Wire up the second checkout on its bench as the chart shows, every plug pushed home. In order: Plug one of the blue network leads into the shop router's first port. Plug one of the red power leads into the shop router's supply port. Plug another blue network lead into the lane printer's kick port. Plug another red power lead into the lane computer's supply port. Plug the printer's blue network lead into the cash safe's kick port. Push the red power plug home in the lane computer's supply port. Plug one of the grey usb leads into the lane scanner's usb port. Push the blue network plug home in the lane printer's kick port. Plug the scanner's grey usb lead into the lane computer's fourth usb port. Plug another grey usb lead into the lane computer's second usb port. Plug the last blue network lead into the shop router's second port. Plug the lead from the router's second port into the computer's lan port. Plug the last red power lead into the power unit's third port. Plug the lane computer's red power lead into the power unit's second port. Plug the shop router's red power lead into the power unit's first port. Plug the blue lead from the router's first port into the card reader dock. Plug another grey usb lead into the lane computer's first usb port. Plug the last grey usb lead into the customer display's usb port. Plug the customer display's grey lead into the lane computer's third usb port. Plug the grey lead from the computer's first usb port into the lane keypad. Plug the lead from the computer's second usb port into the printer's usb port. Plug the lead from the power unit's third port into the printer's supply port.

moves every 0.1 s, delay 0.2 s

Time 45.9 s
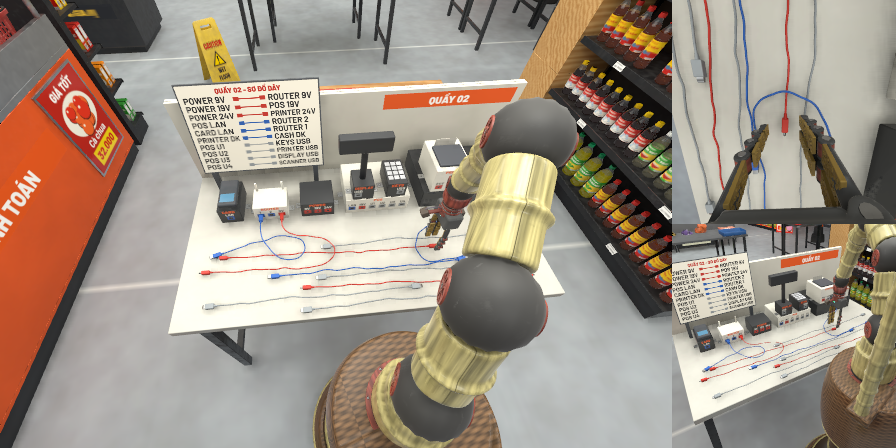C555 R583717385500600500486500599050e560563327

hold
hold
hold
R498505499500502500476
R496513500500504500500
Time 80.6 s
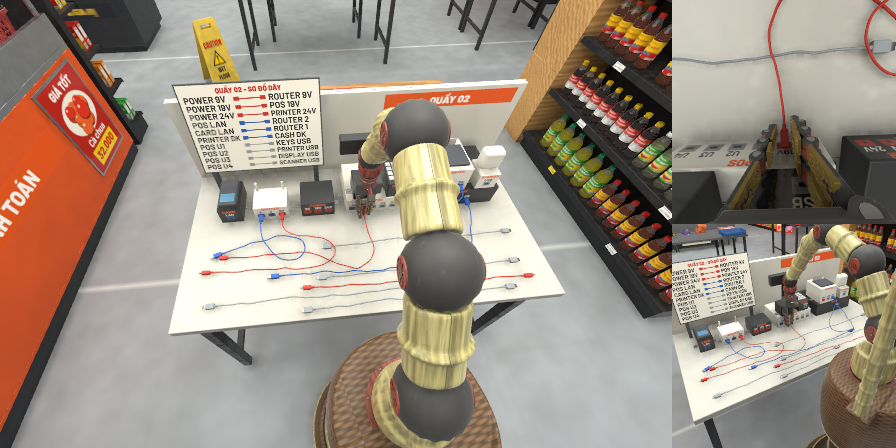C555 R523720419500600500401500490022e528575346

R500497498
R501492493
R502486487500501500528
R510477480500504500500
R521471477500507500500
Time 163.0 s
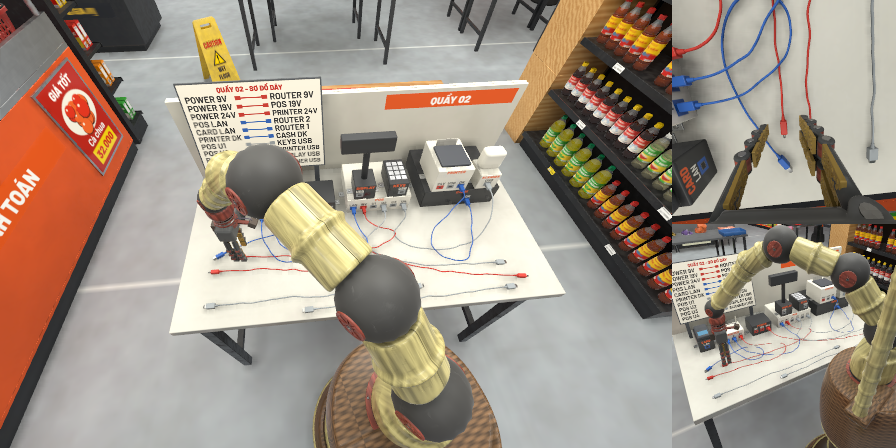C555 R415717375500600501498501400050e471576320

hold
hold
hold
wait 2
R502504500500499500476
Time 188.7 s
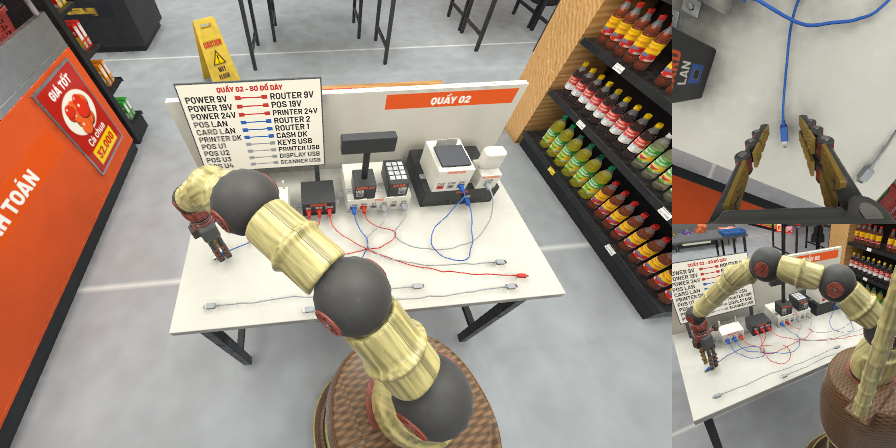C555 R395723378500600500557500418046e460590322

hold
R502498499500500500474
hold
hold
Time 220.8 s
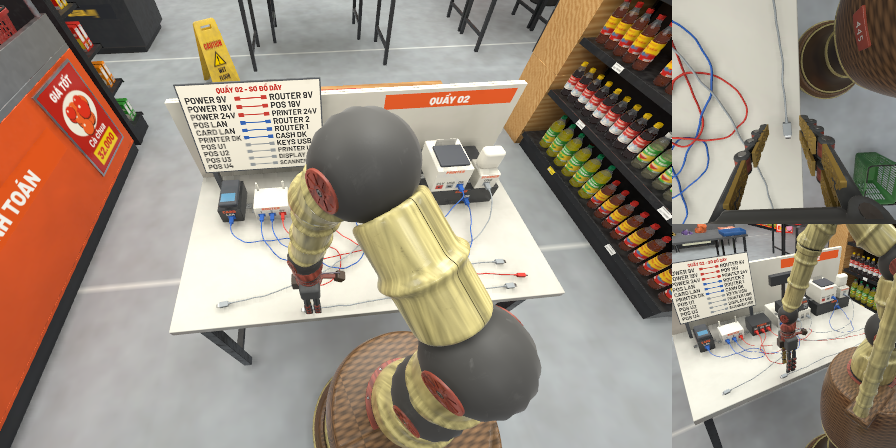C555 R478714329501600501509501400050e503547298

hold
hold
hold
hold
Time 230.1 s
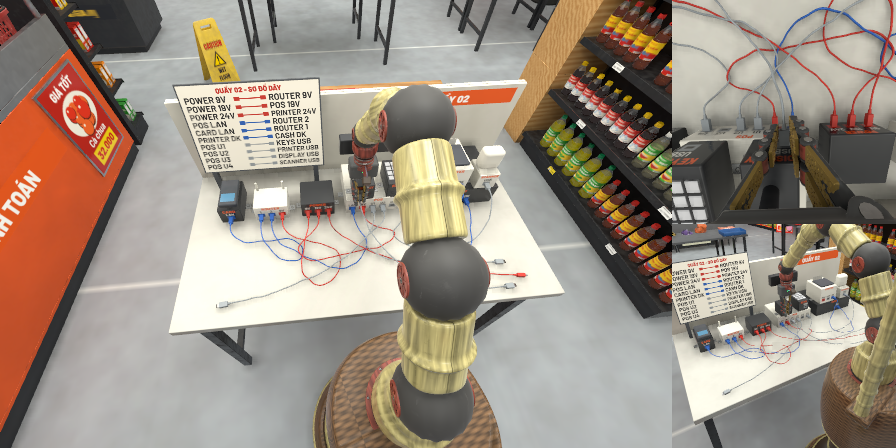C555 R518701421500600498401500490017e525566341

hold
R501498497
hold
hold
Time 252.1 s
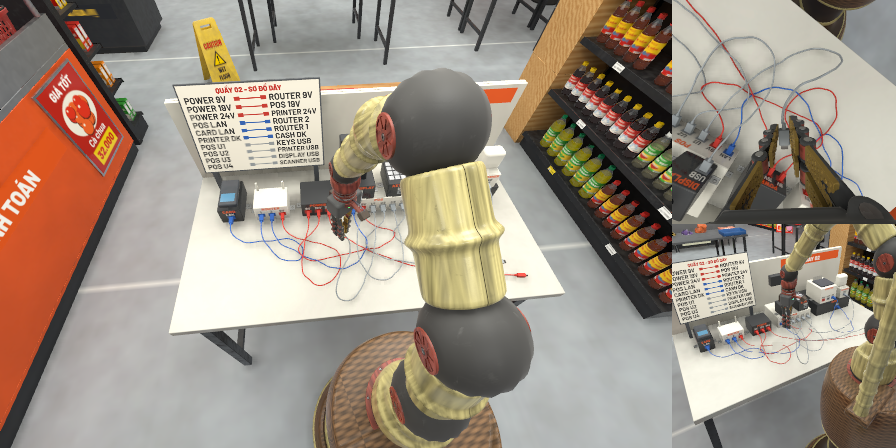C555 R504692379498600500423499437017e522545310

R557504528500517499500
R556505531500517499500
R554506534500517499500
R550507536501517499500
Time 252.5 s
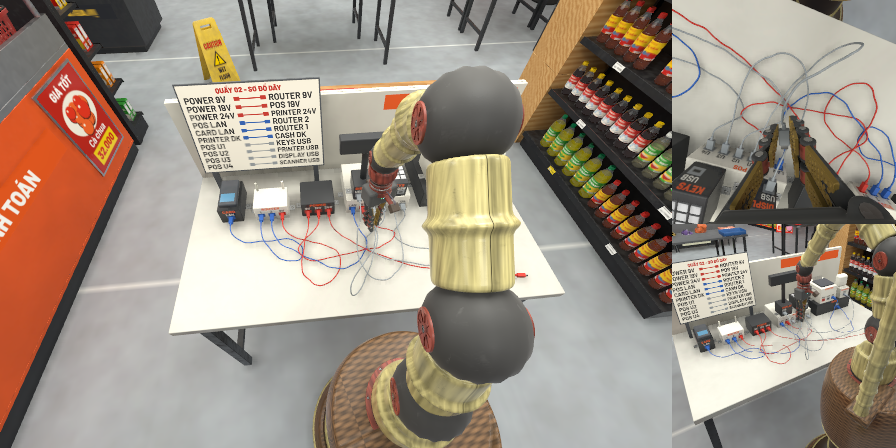C555 R529693389499600500409499458017e532548316

R544507536501516498500
R538506534501513498500
R526506529501508499500
R515506525501504499500
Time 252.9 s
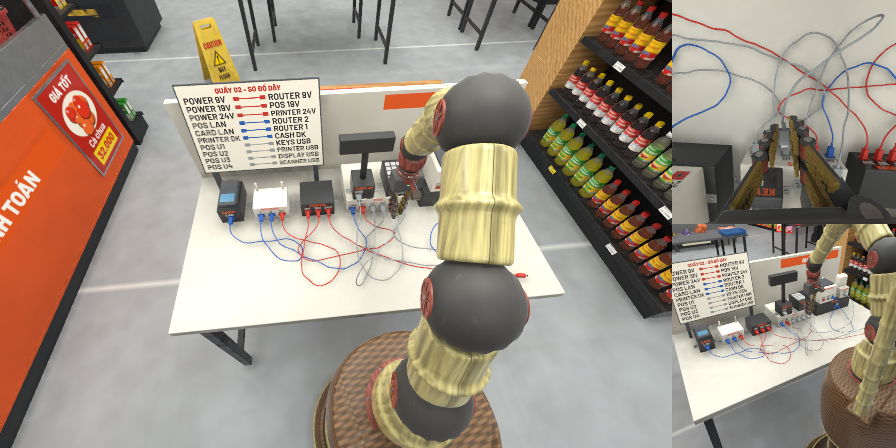C555 R550696403499600499402499482017e541556327

R507505518
R502502513
R500500506
hold
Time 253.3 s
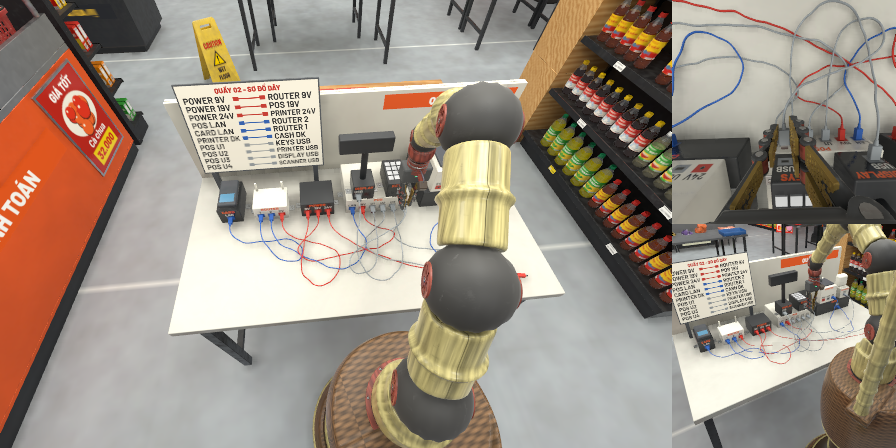C555 R558699414500600499401500490017e545563334

hold
hold
R499498499
hold
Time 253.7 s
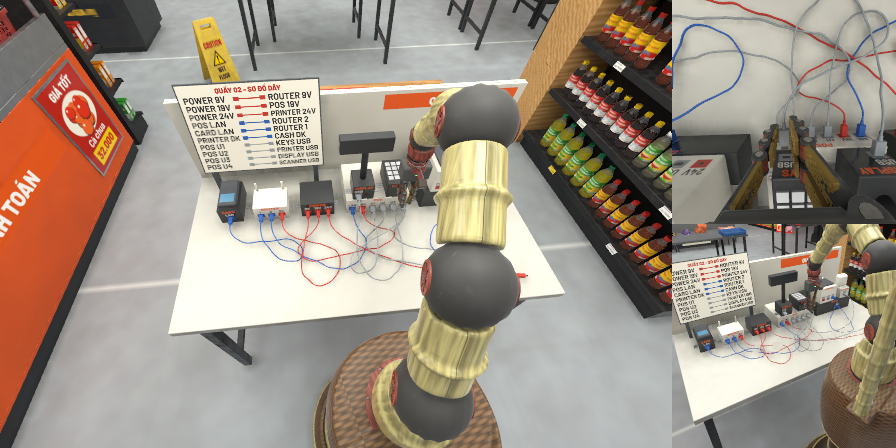C555 R558700416500600500401500490017e545564336

R498498499
R497498498
hold
hold
hold
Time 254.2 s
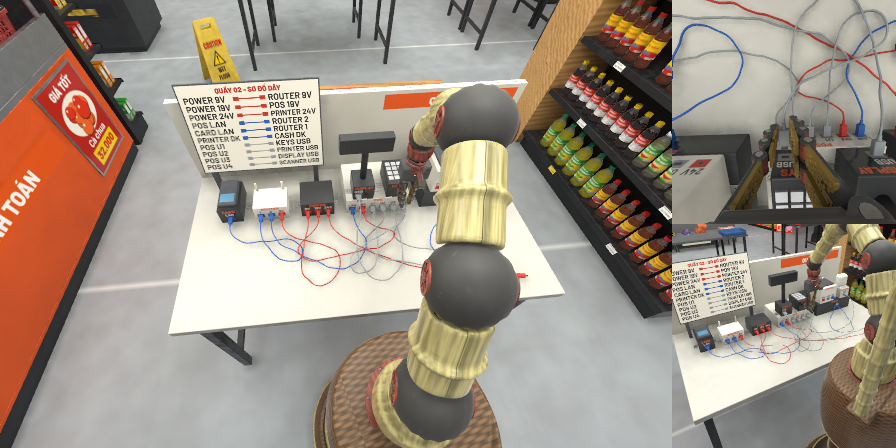C555 R558700416500600500401500490017e545564336

hold
hold
hold
hold
hold
hold
R500498498
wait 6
R499500506
R498501511
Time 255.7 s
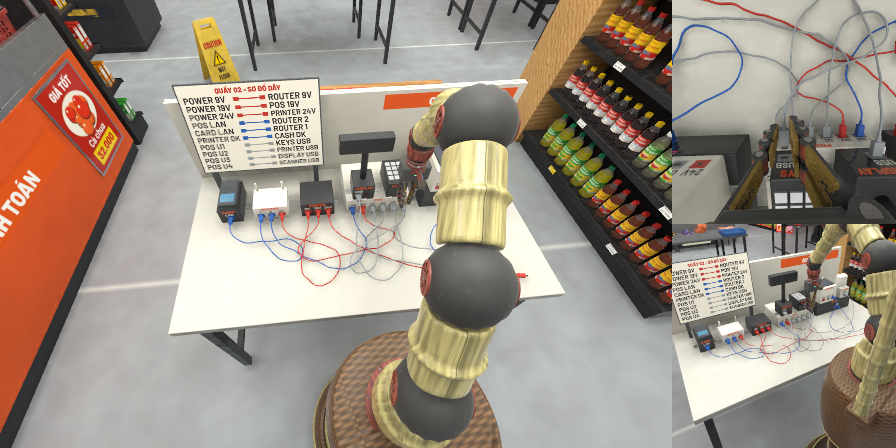C555 R558700416500600500401500490017e545563335

R498501511
R499500507
R499498505501500500500
R499497504
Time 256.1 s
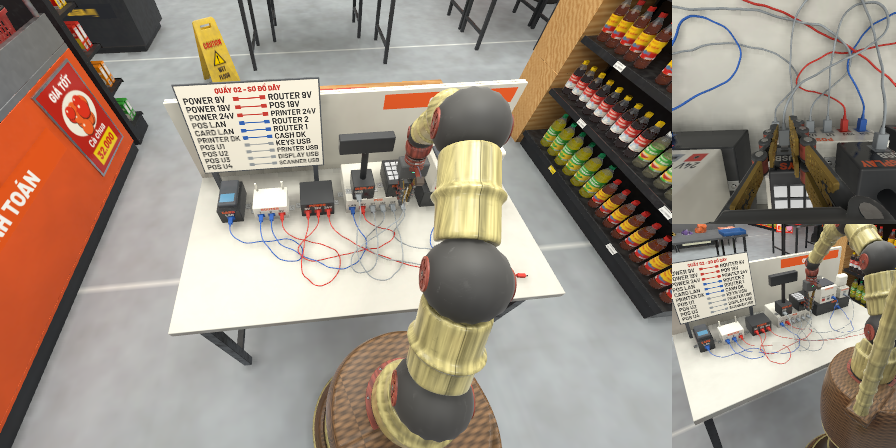C555 R557701420500600500401500490017e545566338

R499497504
R499497506
R499497506
R499497507
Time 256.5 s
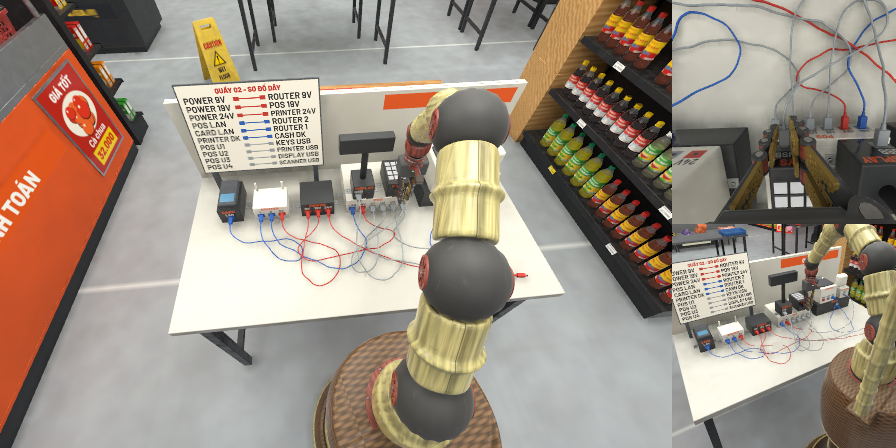C555 R557701422500600499401500490017e545567340

hold
hold
R499497505
hold
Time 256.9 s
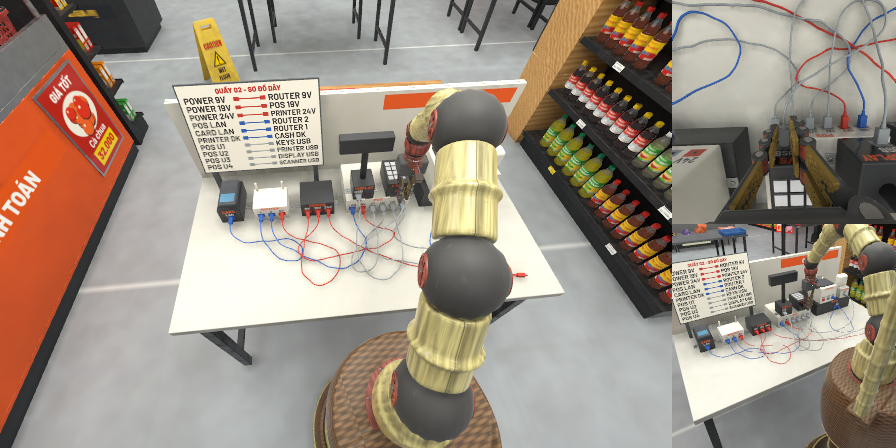C555 R557701423500600499401500490017e545568342

hold
R499497506
R499497507
R499496508
R499496507
R499496508
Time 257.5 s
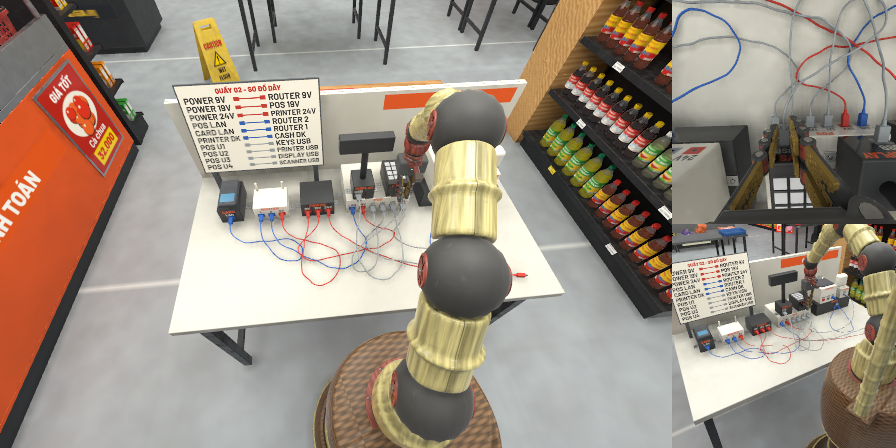C555 R557701424500600499401500490017e545569342

hold
R499497504
R499497501
R499497499
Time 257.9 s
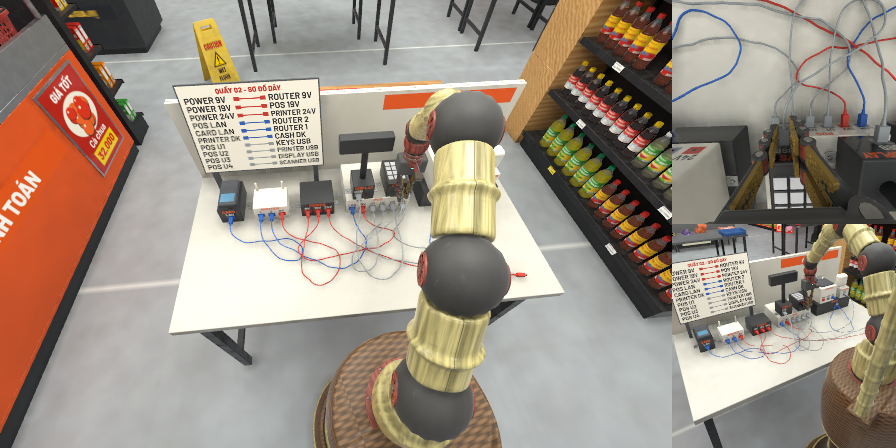C555 R557701425500600498401500490017e545569343

R500497498
hold
hold
R499497498500501500510
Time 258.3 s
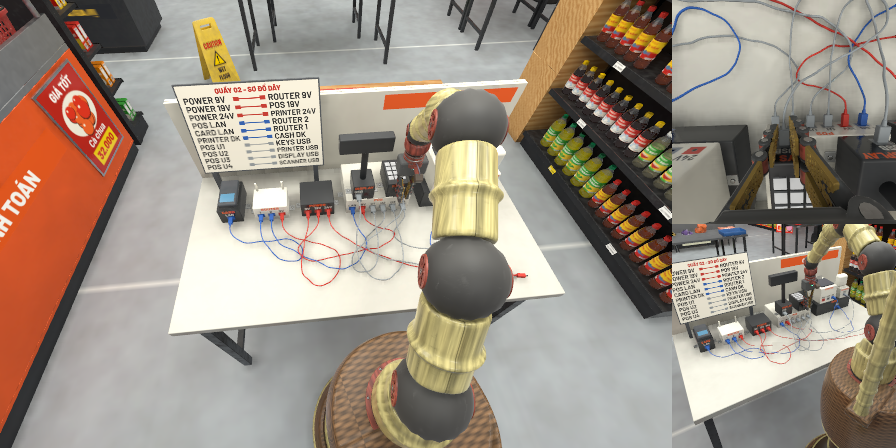C555 R557701423500600500401500490017e545568340

R499497499
R499497499501500500500
hold
hold
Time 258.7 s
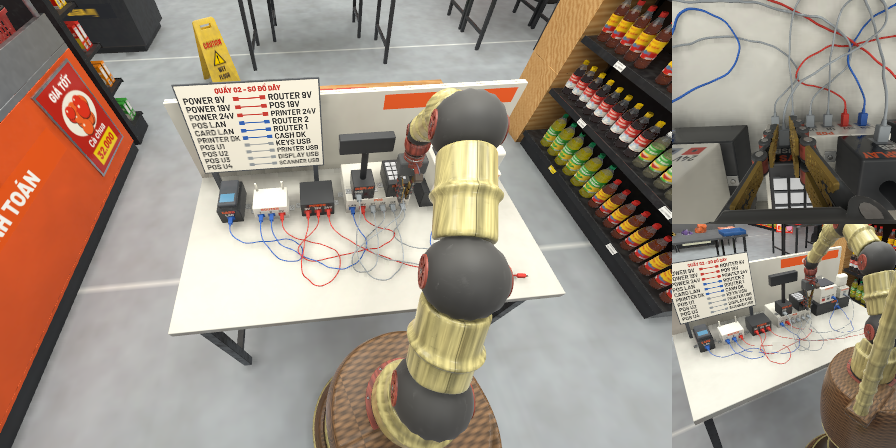C555 R557701423500600500400500490017e545568340

hold
hold
hold
R501493493
R502487487500501500523
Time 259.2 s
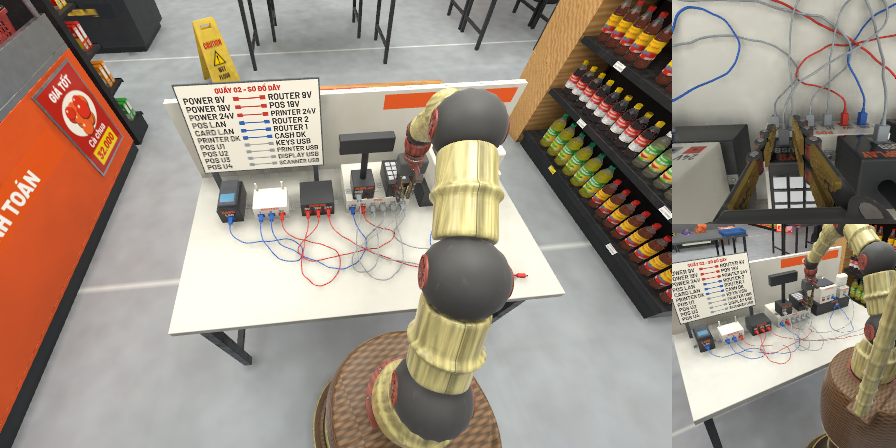C555 R557701423500600500400500490027e545567340

R507480478500503500500
R514480470500507500500
R528487467500516500500
R539498467499524500500
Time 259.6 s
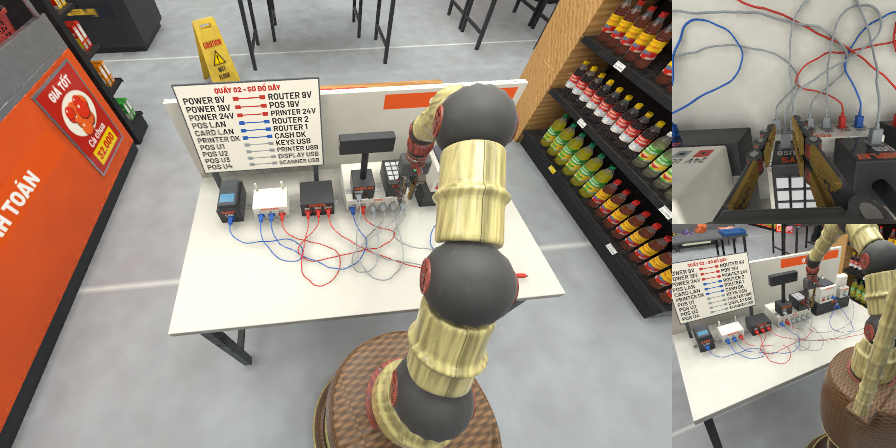C555 R558696418500600500400500492027e545563335

R546507470499527500500
R547511472499527500500
R547512472499527500500
R547510473500527500500
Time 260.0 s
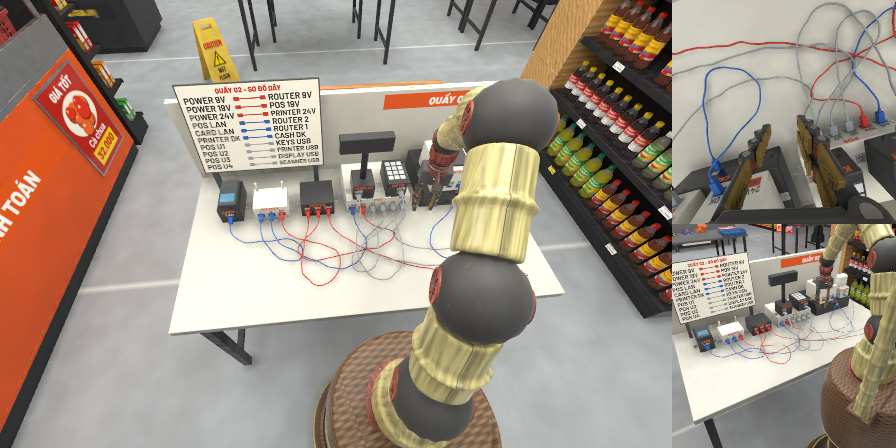C555 R574695406500600501403500523046e552558328

R547510472500527499500
R547511471500527499500
R546512472500527499500
R547511472500527499500
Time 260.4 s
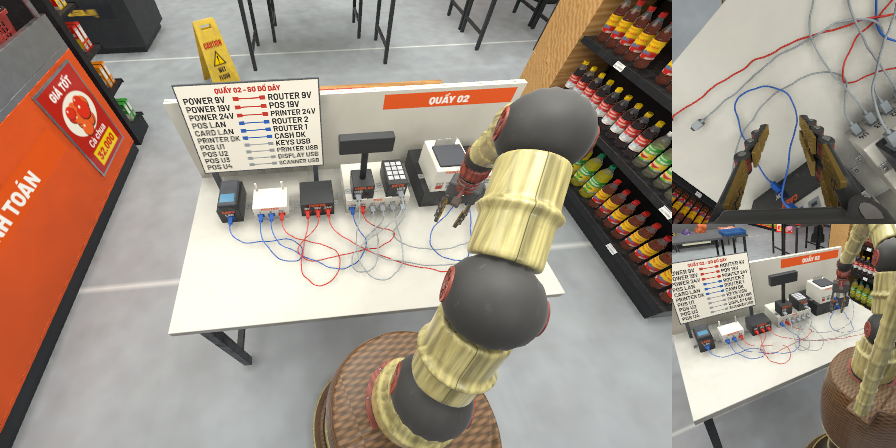C555 R594701394499600500420499560050e563559324

R547511473500527499500
R547511473499527500500
R545511473499526500500
R542511475500524499500
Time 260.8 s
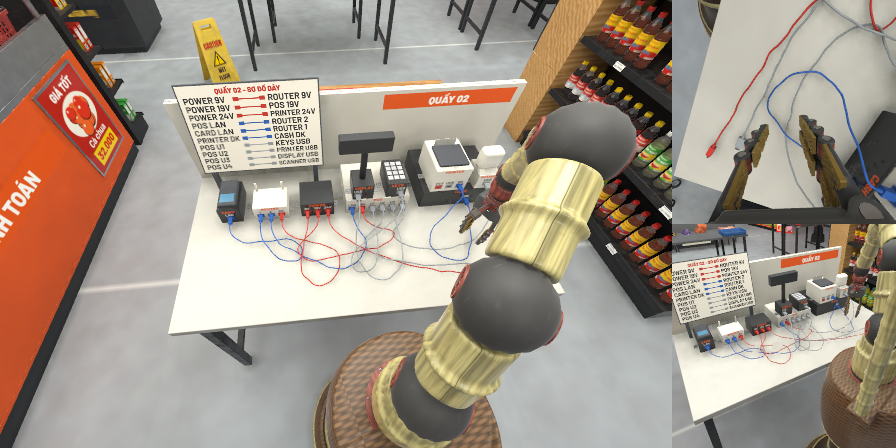C555 R614706382499600501450499587050e574562321

R534511479500520499500
R525512484500516499500
R515512491500509499500
R507511495
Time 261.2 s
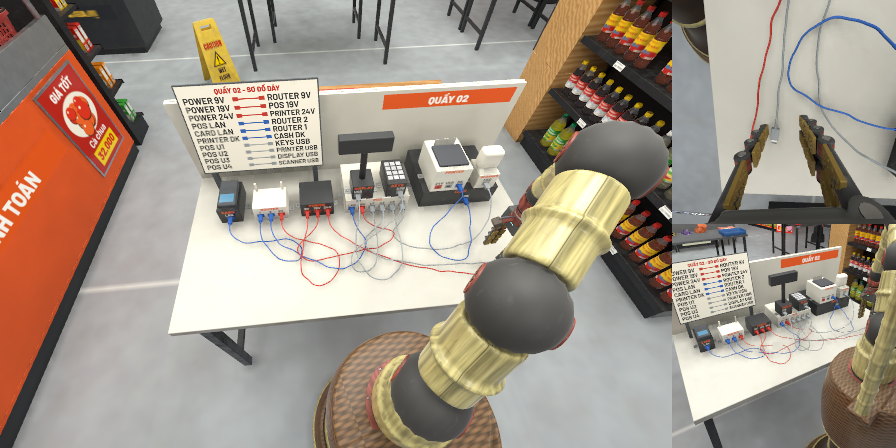C555 R632712372499600501484499599050e584566318

R502505498
hold
R499498499500500499500
hold
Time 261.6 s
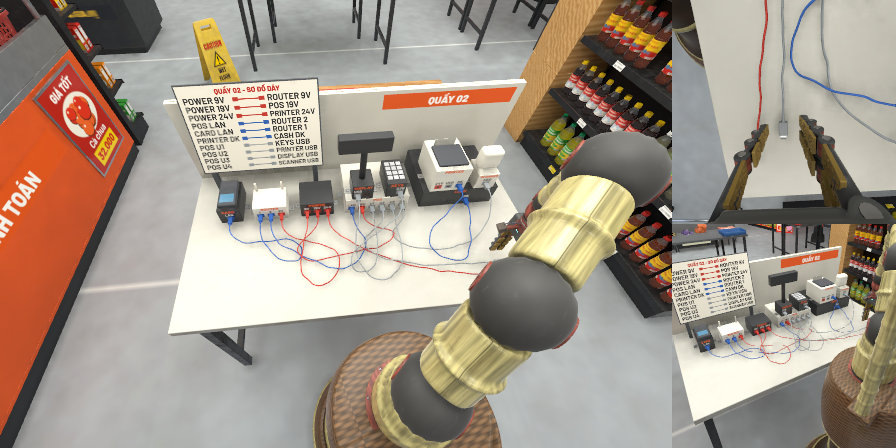C555 R636717370499600501492499600050e588570318

hold
hold
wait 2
R500504498500502500481
R501510498500504500500
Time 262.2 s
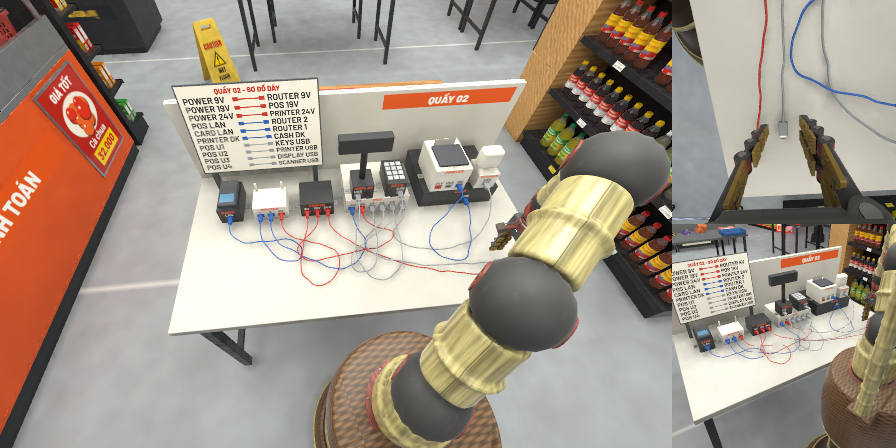C555 R636717370500600500492500600050e588569318

R501515499500504500500
R501515500500503500500
R500513499500502500500
R499509499
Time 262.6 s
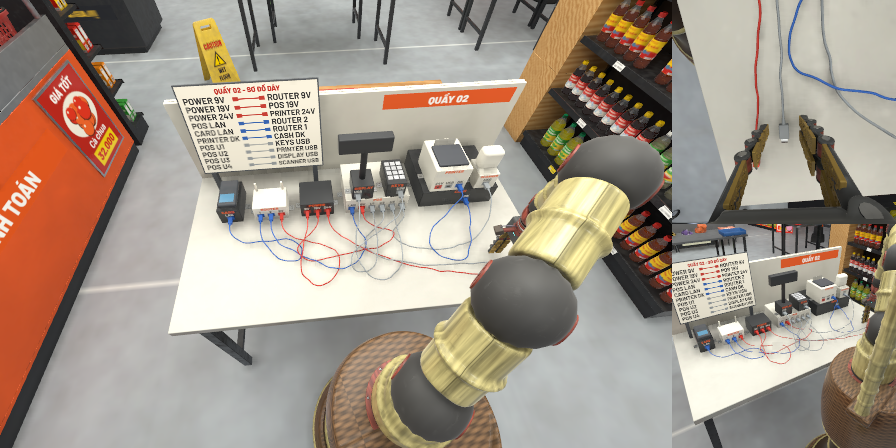C555 R637722370500600500497500600047e590572320

hold
R499500498
hold
R500498499500500500469
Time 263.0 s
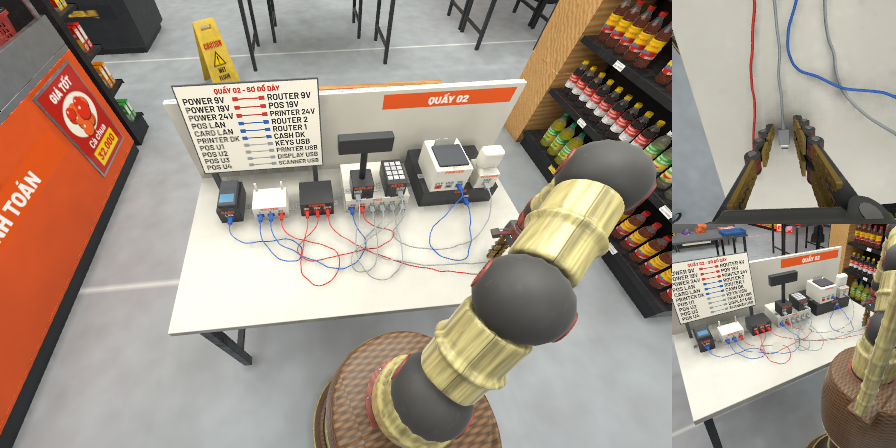C555 R637726370500600500498500600031e591576321

hold
Re503499503
hold
hold
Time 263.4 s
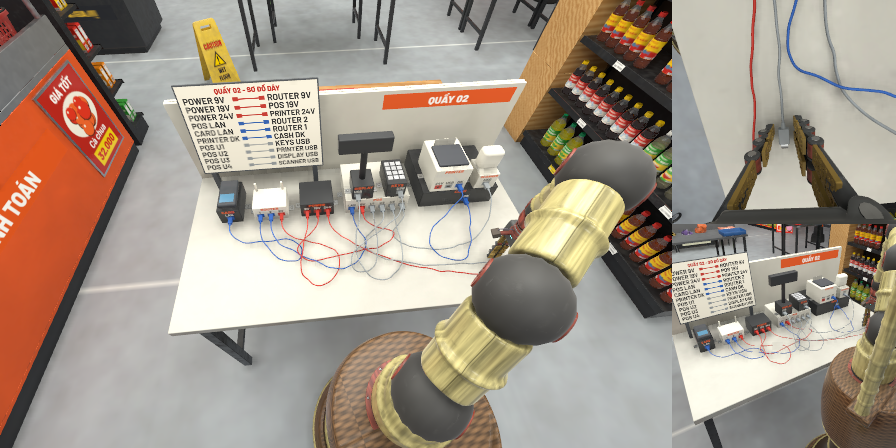C555 R637726370500600500498500600031e591576321

hold
hold
hold
hold
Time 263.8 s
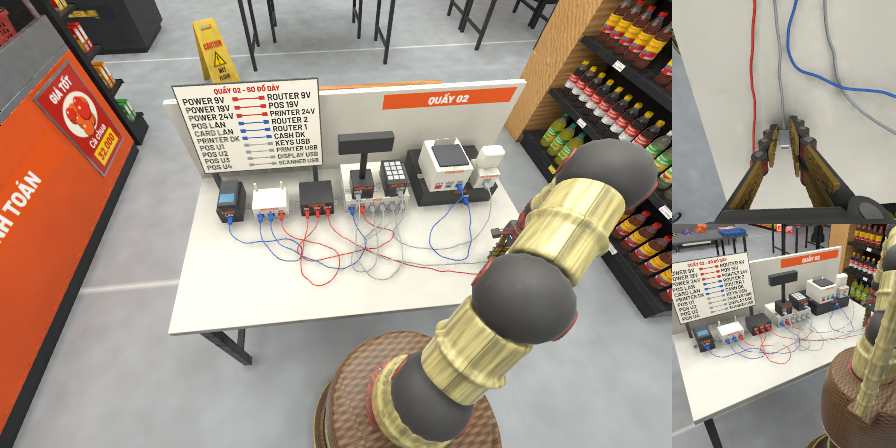C555 R637726370500600500498500600017e591575321

hold
R499490499
R499481499501499500500
R498471502501493500500
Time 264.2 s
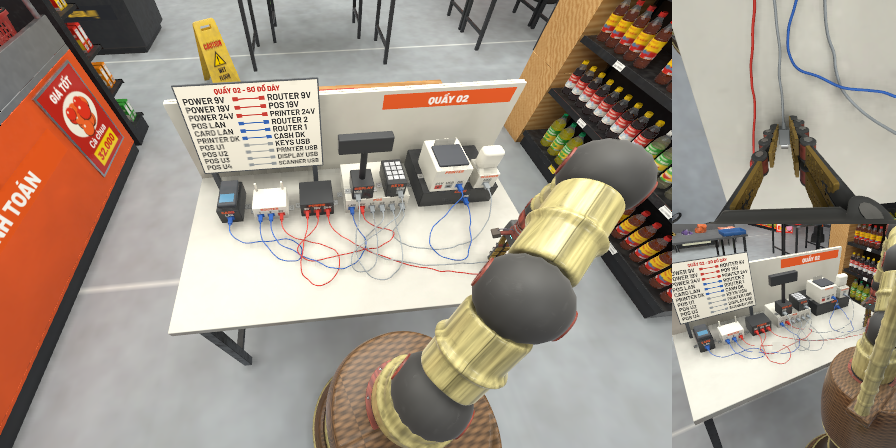C555 R637726369499600500498500600017e591575321

R494467504500486500500
R488467512499479500500
R482471519499474500500
R478475524500471500500
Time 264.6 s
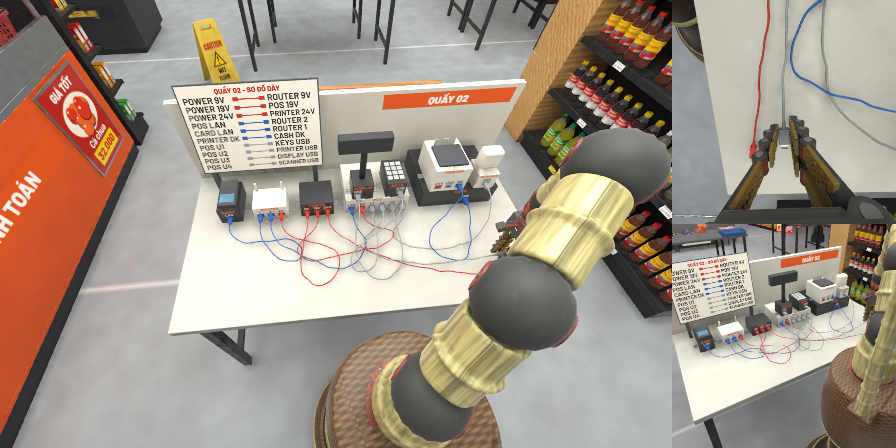C555 R635714372500600501484499599017e587569319

R477475525500471500500
R477475524500471500500
R477476524500471500500
R476478525500471501500
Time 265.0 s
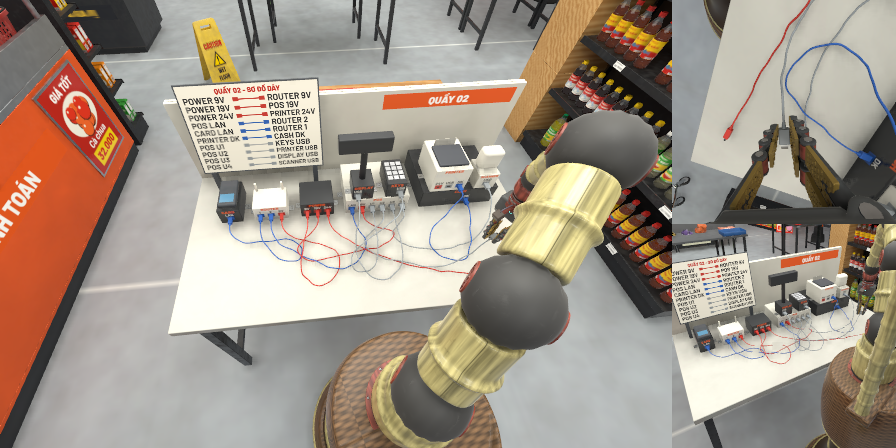C555 R626703382501600500444500583017e580563320

R477479527500472501500
R477482529501472500500
R477485530501471500500
R478489531500471500500
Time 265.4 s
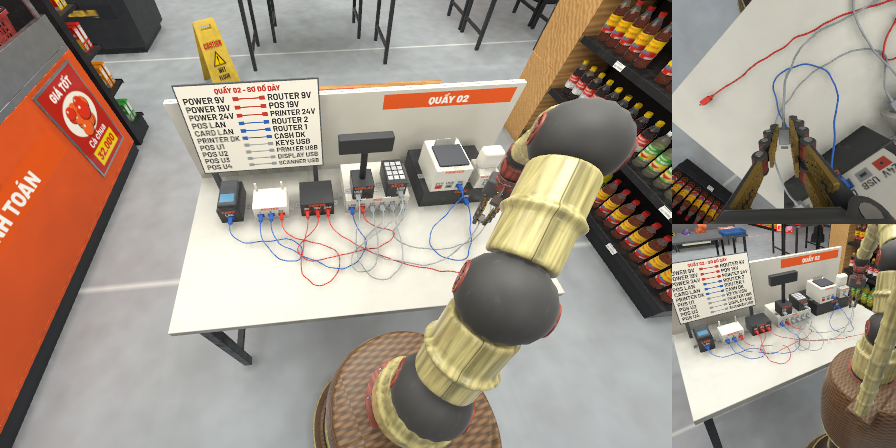C555 R617695394500600500414500552017e573561323

R479492532500472501500
R481499530500473501500
R483505527501476500500
R488510523501484500500
